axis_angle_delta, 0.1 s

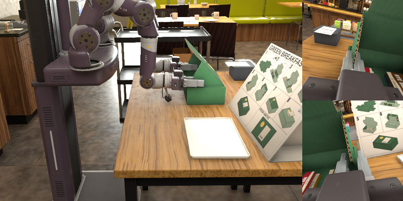R 514 -117 101, 100 -1 -5, -1 -100 0, 24. L 516 109 102, 100 1 -5, 1 -100 0, 6. Base. Camera 333 -1335 520, -2 92 -38, 100 2 -2

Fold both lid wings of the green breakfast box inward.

right position: 0.0 0.0 0.0; rotation: -0.08 0.90 -0.43 0.2; gripper: 3.0
left position: -0.1 0.0 -0.1; rotation: -0.10 0.99 -0.05 0.4; gripper: 0.0
base: 0.0 0.0 0.0
